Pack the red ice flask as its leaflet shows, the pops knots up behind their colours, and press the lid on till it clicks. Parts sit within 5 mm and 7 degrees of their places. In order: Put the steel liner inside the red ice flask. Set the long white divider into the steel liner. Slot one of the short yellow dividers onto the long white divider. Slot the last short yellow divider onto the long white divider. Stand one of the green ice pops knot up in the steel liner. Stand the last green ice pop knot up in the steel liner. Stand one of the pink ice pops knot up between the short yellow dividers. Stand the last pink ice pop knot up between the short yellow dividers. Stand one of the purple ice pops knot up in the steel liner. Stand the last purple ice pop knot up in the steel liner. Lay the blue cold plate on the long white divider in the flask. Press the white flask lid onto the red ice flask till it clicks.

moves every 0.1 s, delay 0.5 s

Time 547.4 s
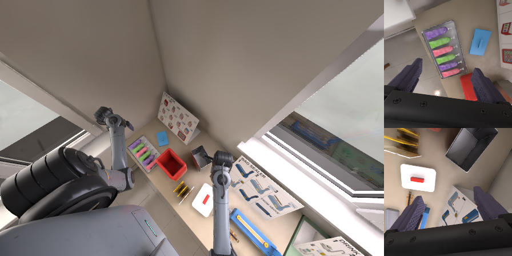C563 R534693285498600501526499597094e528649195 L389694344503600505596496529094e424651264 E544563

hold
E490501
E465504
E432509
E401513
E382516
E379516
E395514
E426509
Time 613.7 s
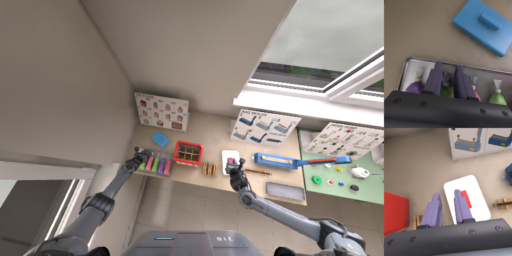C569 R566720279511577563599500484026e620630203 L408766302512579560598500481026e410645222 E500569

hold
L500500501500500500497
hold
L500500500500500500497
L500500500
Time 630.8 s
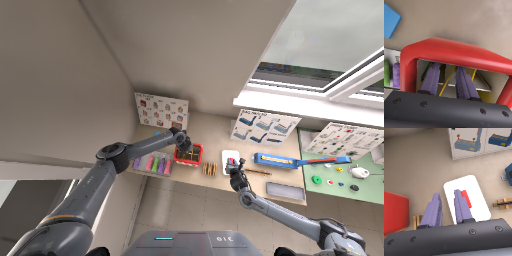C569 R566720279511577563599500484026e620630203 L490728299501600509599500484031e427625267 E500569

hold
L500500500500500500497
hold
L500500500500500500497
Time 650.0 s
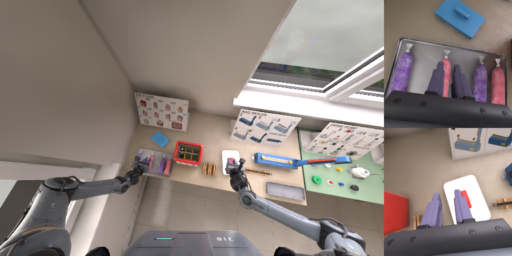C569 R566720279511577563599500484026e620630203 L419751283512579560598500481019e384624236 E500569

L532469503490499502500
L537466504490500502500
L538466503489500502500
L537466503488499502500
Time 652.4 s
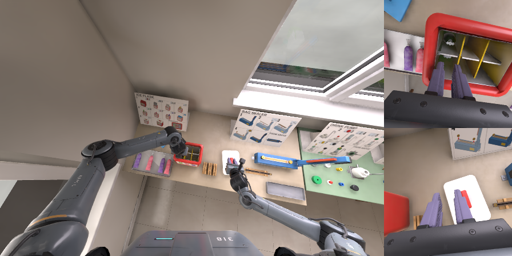C569 R566720279511577563599500484026e620630203 L483719289500600500599500484019e417620268 E500569

L499512500
L500512500
L500510500
L500507499
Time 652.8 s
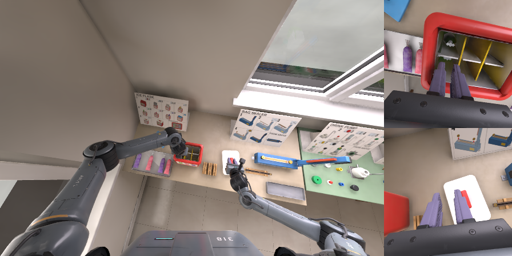C569 R566720279511577563599500484026e620630203 L483723289500600500599500484000e418622268 E500569

L500504500
L500503500
L500503500
L500503499
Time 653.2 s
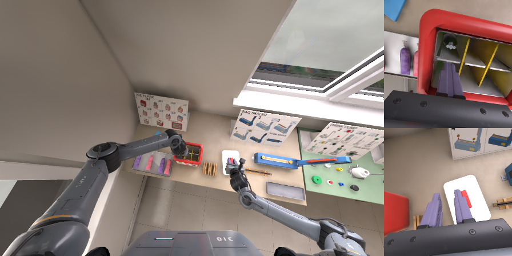C569 R566720279511577563599500484026e620630203 L482728288500600500599500484000e420623267 E500569

hold
L500502497
L499502496
L499502496
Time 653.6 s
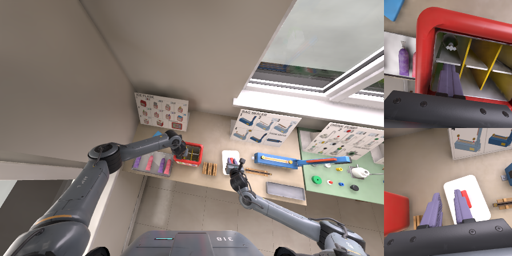C569 R566720279511577563599500484026e620630203 L482729288500600500599500484000e420624266 E500569

L499502496
L499502496
L499502496
L499502496
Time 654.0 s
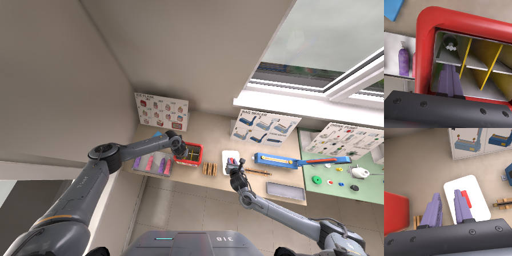C569 R566720279511577563599500484026e620630203 L482729288500600501599500484000e420624266 E500569

L499502496
L499502496
L500502496
L500502496
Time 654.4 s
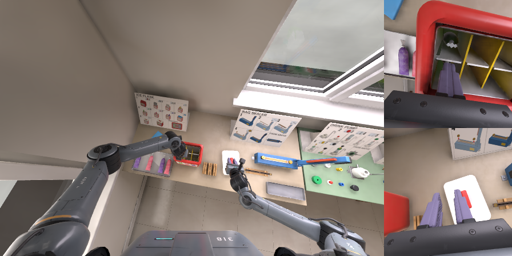C569 R566720279511577563599500484026e620630203 L482729287500600501599500484000e419624266 E500569

hold
hold
hold
hold
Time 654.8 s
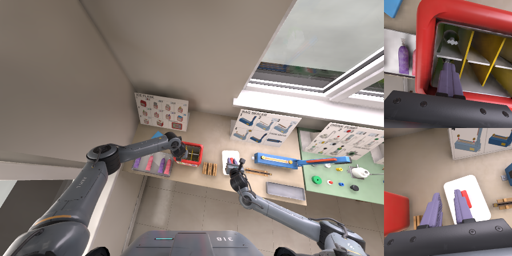C569 R566720279511577563599500484026e620630203 L482729286500600501599500484000e419624265 E500569

L499501499
L500500499
L500499500
hold
L500498501
L500498500
L500498500
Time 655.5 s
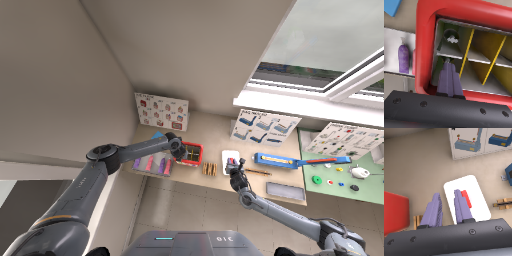C569 R566720279511577563599500484026e620630203 L482729285500600501599500484000e419624265 E500569

L499498500
hold
L500499500
L501498500
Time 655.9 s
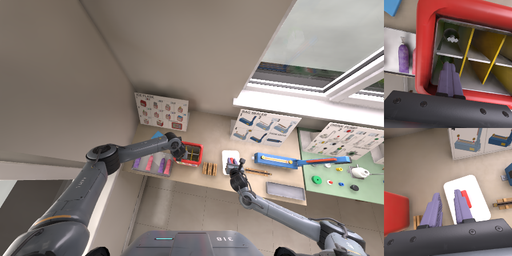C569 R566720279511577563599500484026e620630203 L482729285500600500599500484000e418624265 E500569

hold
L500500500
hold
hold
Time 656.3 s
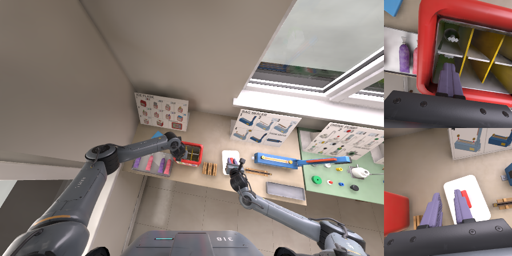C569 R566720279511577563599500484026e620630203 L482728285500600500599500484000e418624266 E500569

L500489500
L500478500
L498473500
L495473500501500500500
L486479500504500499500
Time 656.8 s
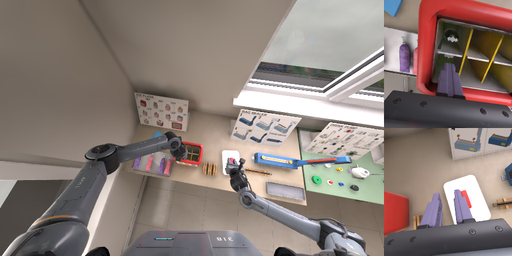C569 R566720279511577563599500484026e620630203 L482727285500600500599500484000e418624266 E500569

L476488499506500499500
L466491499509500499500
L462492499511501498500
L466498499510501498500
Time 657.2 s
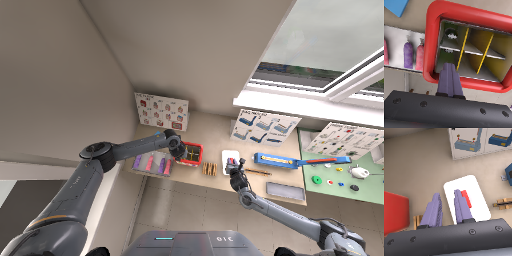C569 R566720279511577563599500484026e620630203 L481717285500600501599500484000e414620267 E500569

L473507499508500498500
L474518499508500498500
L469526500509501498500e475494479
L465531499510501498500e478494479
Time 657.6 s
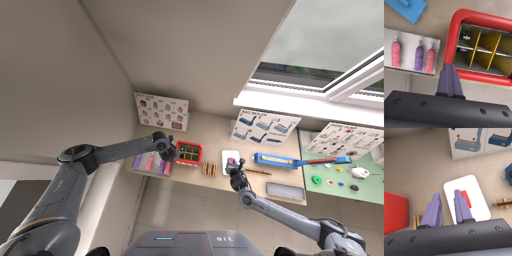C569 R566720279511577563599500484026e620630203 L468712285502599515599500483000e397616261 E500569

L463533500512500498500e483498480
L462533499512500498500
L462533499512501497500
L462533500512501497500
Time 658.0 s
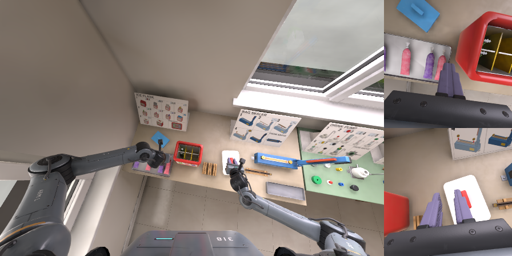C569 R566720279511577563599500484026e620630203 L455719284505596527599500483000e384613252 E500569

L463533499512501498500
L465531499511501498500
L468529499510501498500
L476522500508501498500
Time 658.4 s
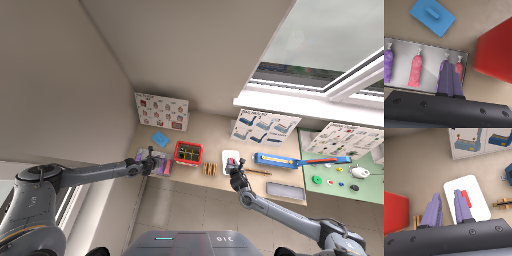C569 R566720279511577563599500484026e620630203 L439733284508590542598500482000e379613244 E500569

L485514500505500499500
L492507500503500500500
L497503500
hold
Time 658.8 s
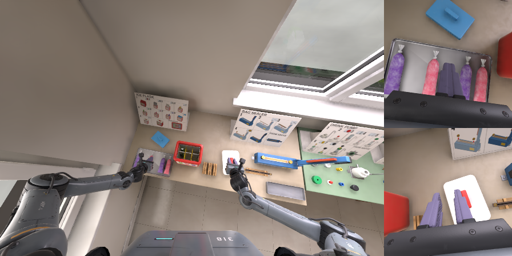C569 R566720279511577563599500484026e620630203 L423746283511582556598500481000e382621238 E500569

hold
L508494501498500500500
L518485502495499501500
L527476503492499502500
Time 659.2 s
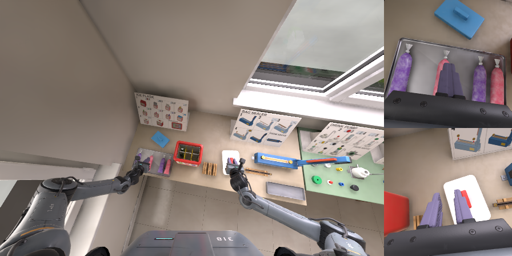C569 R566720279511577563599500484026e620630203 L419750283512579560598500481000e384624236 E500569

L534471503490500502500
L537468504489500502500e494480517
L538467503488499502500e498483518
L538467504488499502500
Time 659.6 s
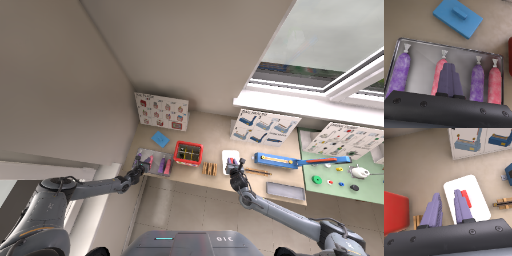C569 R566720279511577563599500484026e620630203 L422747284511581558598500481000e382622237 E500569

L539467503488500502500
L539466503489500502500
L539467503488499502500
L541472503487499502500
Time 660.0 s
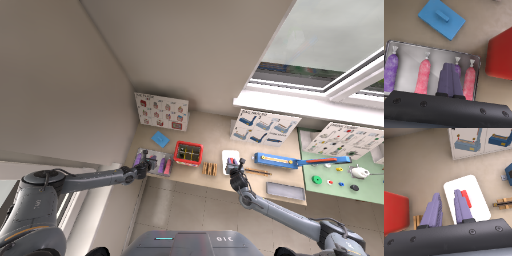C569 R566720279511577563599500484026e620630203 L438734285508589544598500482000e379614244 E500569

L545478504487499503500e543510534
L547489504486499503500
L547499504485499503500
L540505502487499503500
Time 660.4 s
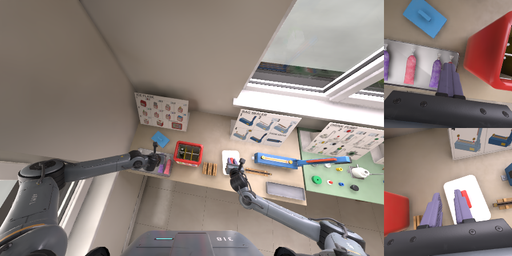C569 R566720279511577563599500484026e620630203 L455719286506596528598499482000e384613252 E500569

L529507501491499502500
L515510500495499501500
L505512500
L501510500
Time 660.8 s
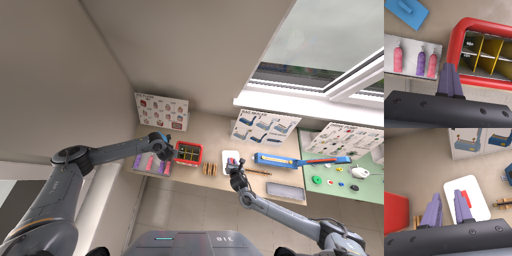C569 R566720279511577563599500483026e620630203 L474714288502600509599499483000e405618265 E500569

L500505500500500500500
hold
hold
L500505500
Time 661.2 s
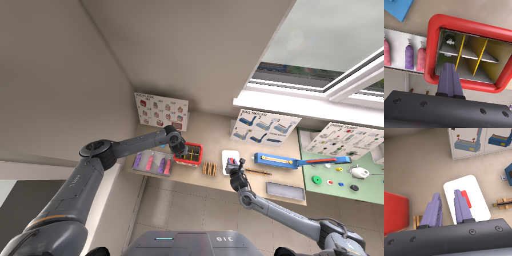C569 R566720279511577563599500484026e620630203 L482718288500600500599500485000e417620268 E500569

L500511500
L500513499
L500513499
L499513500
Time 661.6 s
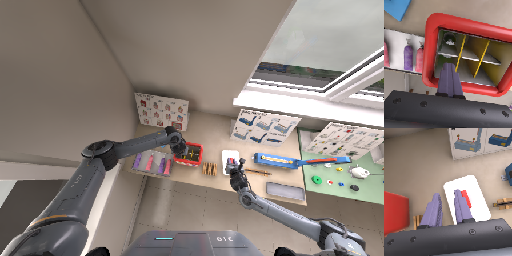C569 R566720279511577563599500484026e620630203 L483719289500600500599500484000e417621268 E500569

L499512500
L500509500
L500506500
L500504500
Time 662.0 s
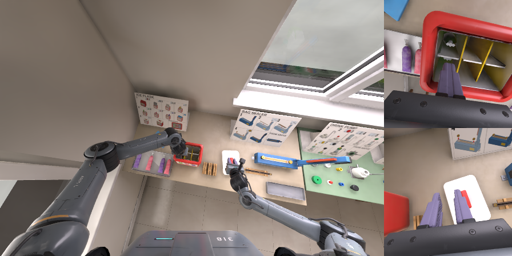C569 R566720279511577563599500484026e620630203 L483724288500600500599500484000e419623267 E500569

L500504500
L500504499
L500503499
hold
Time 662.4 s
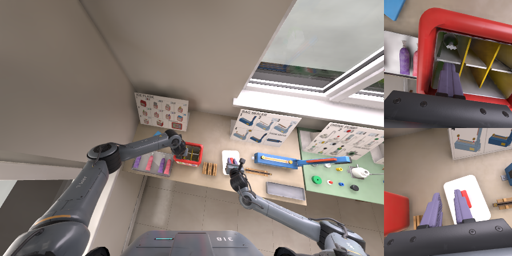C569 R566720279511577563599500484026e620630203 L482728288500600500599500485000e420624266 E500569

L500502497
L500502496
L499502496
L499503496
L500503495
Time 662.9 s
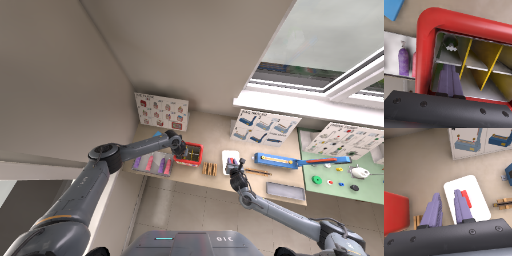C569 R566720279511577563599500484026e620630203 L482729289500600500599500484000e420624266 E500569

L500503495
L499503495
L499503495
L499503496
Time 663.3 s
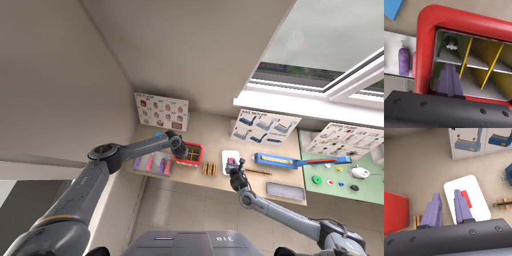C569 R566720279511577563599500484026e620630203 L482729288500600501599500485000e420624266 E500569

L499503496
L499503496
hold
L500503498
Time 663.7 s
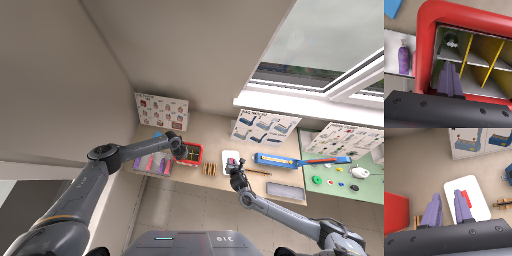C569 R566720279511577563599500484026e620630203 L482729286500600501599500484000e419625265 E500569

hold
hold
L500502498
L500501498
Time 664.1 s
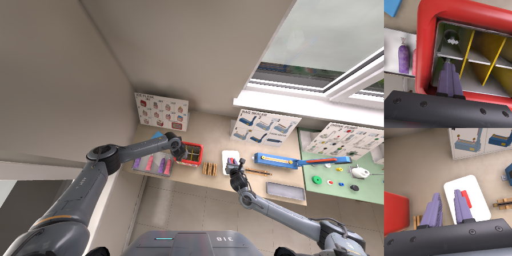C569 R566720279511577563599500484026e620630202 L482729285500600500599500484000e419625265 E500569

hold
L500500500
L500499500
L500498500
hold
L500498501
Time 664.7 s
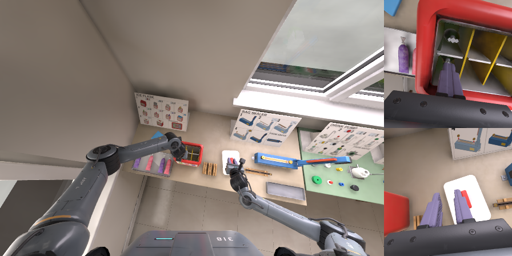C569 R566720279511577563599500484026e620630203 L482729285500600500599500484000e419625265 E500569

L500498500
L500498500
hold
L500499500
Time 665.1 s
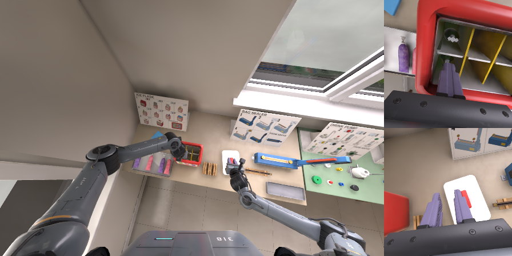C569 R566720279511577563599500484026e620630203 L482729285500600500599500485000e418624265 E500569

L500499500
hold
hold
L500489500
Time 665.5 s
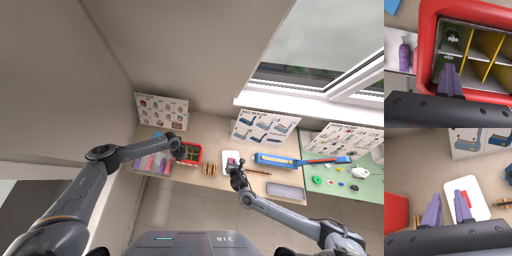C569 R566720279511577563599500484026e620630203 L482728285500600500599500485000e418624265 E500569

L500478500
L498473501
L495473500501500500500
L486479499504500499500
L476487499507500499500
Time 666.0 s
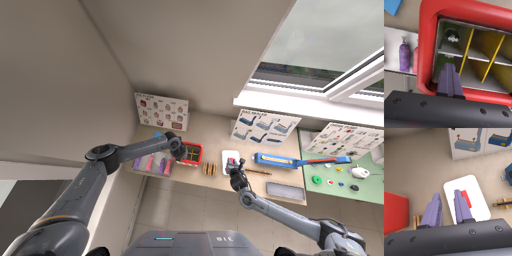C569 R566720279511577563599500484026e620630203 L482727285500600500599500485000e417624266 E500569

L466491499509501499500
L463492499511501498500
L467498499510500498500
L473507499508500498500
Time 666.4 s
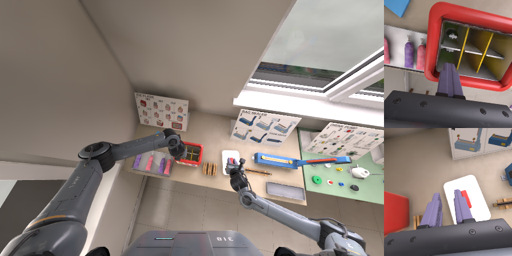C569 R567720279511577563599500484026e620630203 L480715285501600502599500484000e411620266 E500569

L474518500508501498500
L469526499509501498500
L464532498510501498500
L463533499511501498500
